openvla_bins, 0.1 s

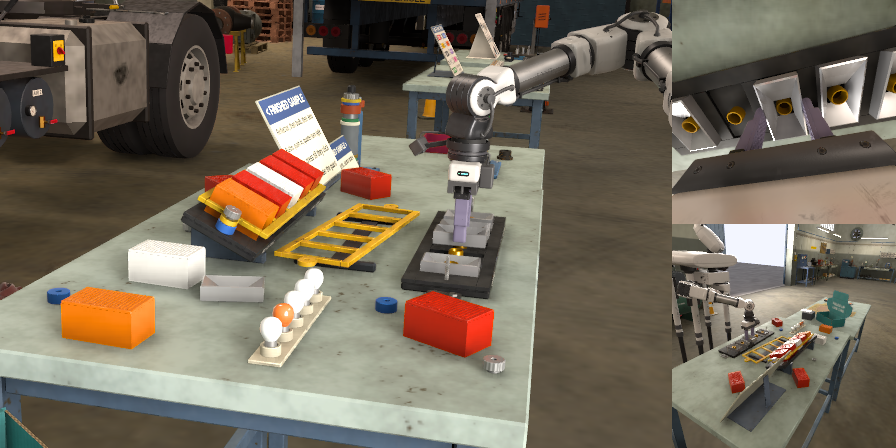R 208 11 1522, -4 97 25, 22 -24 95, 49. Base. Camera 427, 4 -97 -25

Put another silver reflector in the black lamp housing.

128 130 129 128 128 128 105 128 128 128
